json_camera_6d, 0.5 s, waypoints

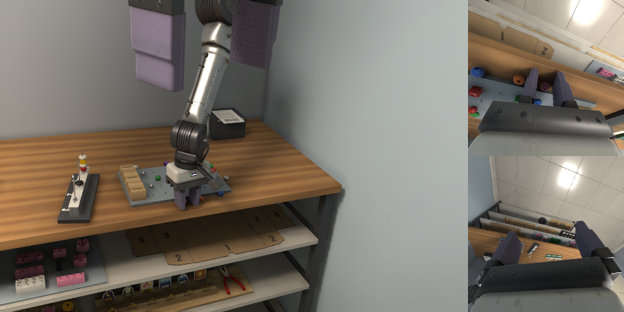R -18 -75 343, -8 90 43, -62 29 -73, 94. L -118 111 1123, -8 90 43, -83 18 -53, 28. Base. Camera 610, 8 -90 -43
{"right": {"position": [-0.018, -0.075, 0.343], "rotation": [0.779, 0.327, -0.535, -0.622, 0.293, -0.726], "gripper": 0.094}, "left": {"position": [-0.118, 0.111, 1.123], "rotation": [0.558, 0.401, -0.726, -0.826, 0.181, -0.535], "gripper": 0.028}, "base": [0.000, 0.000, 0.000]}

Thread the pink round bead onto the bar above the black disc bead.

{"right": {"position": [-0.018, -0.075, 0.343], "rotation": [0.779, 0.328, -0.535, -0.622, 0.293, -0.726], "gripper": 0.094}, "left": {"position": [-0.118, 0.111, 1.123], "rotation": [0.558, 0.400, -0.727, -0.826, 0.181, -0.534], "gripper": 0.000}, "base": [0.000, 0.000, 0.000]}
